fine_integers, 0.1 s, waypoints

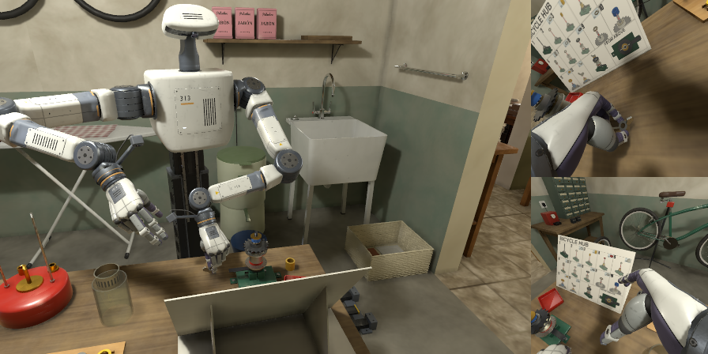R 524 -236 1048, 9 56 -82, 99 -17 0, 96, tips 15 -11 124, 24 102 126, 6 105 125, -10 40 66, -21 39 59. L 420 -79 787, 0 0 -100, -100 -9 0, 6, tips 15 -32 124, 16 -60 126, 7 -45 63, -10 -43 56, -22 -42 51. Base. Camera 1230 -329 1470, -81 44 -40, 47 88 1
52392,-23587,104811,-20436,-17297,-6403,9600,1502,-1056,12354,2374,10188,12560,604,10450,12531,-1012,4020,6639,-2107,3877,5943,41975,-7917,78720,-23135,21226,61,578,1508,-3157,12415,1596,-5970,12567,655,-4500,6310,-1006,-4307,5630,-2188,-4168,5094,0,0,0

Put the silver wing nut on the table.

52448,-23501,104918,-20452,-17305,-6360,9600,1507,-975,12350,2390,10335,12486,606,10481,12533,-1018,4056,6596,-2074,3878,5945,41975,-7917,77320,-23198,21213,23,0,1563,-3545,12318,1619,-5505,12395,649,-4518,6350,-1016,-4332,5610,-2105,-4191,5144,-17,-69,-3
